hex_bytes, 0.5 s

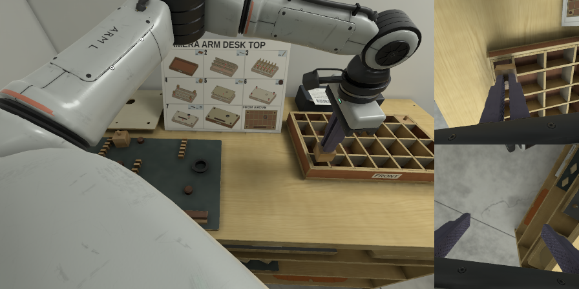R 451 306 -124, 0 100 0, -28 0 96, 128. L 280 345 333, 16 98 15, 3 -15 99, 8. Base. Head 41 46. Camera 467, 0 72 69, 100 0 0

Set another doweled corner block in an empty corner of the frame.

8008008008008008000008347C88797FD8047E3FFF800800800800800
